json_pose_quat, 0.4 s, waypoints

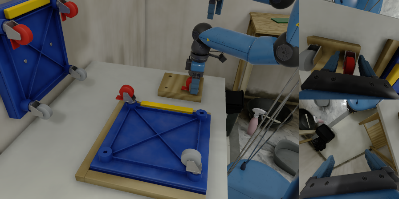R 530 -341 226, 0 0 -100, 0 100 0, 94. L 407 96 53, 0 0 -100, -37 93 0, 58. Base. Camera 86 912 580, 45 -68 -57, -83 -56 2
{"right": {"position": [0.530, -0.341, 0.226], "rotation": [0.000, 0.000, -1.000, 0.000], "gripper": 0.094}, "left": {"position": [0.407, 0.096, 0.053], "rotation": [0.002, -0.187, 0.982, 0.001], "gripper": 0.058}, "base": [0.000, 0.000, 0.000]}

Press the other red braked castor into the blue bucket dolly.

{"left": {"rotation": [0.003, -0.187, 0.982, 0.000], "gripper": 0.000}}
